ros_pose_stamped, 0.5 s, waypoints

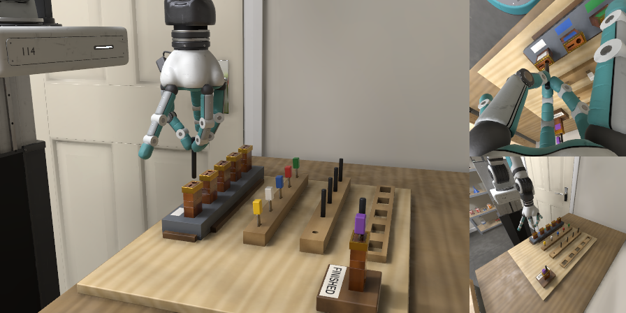R 432 32 164, -1 0 -100, 99 13 0, 2, tips 0 -8 146, 100 -32 140, 5 7 146, -6 8 146, -100 -33 140. Base. Camera 853 -639 343, -44 86 -25, 89 46 -1
pose: {position: {x: 0.4318, y: 0.0324, z: 0.1644}, orientation: {x: -0.660, y: -0.752, z: 0.001, w: 0.003}}
gripper: {position: 0.0020}
thumb: {thumb_x: 0.0000, thumb_y: -0.0076, thumb_z: 0.1460}
index: {index_x: 0.1001, index_y: -0.0322, index_z: 0.1399}
middle: {middle_x: 0.0054, middle_y: 0.0071, middle_z: 0.1463}
ring: {ring_x: -0.0064, ring_y: 0.0084, ring_z: 0.1460}
little: {little_x: -0.0999, little_y: -0.0327, little_z: 0.1399}
base: {forward: 0.0000, left: 0.0000, turn_left: 0.000}

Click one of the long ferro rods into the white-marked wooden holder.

pose: {position: {x: 0.4307, y: 0.0321, z: 0.1511}, orientation: {x: -0.659, y: -0.752, z: -0.008, w: 0.004}}
gripper: {position: 0.0103}
thumb: {thumb_x: 0.0000, thumb_y: 0.0153, thumb_z: 0.1291}
index: {index_x: 0.0999, index_y: -0.0321, index_z: 0.1403}
middle: {middle_x: -0.0076, middle_y: -0.0110, middle_z: 0.1313}
ring: {ring_x: 0.0066, ring_y: -0.0096, ring_z: 0.1310}
little: {little_x: -0.0998, little_y: -0.0326, little_z: 0.1404}
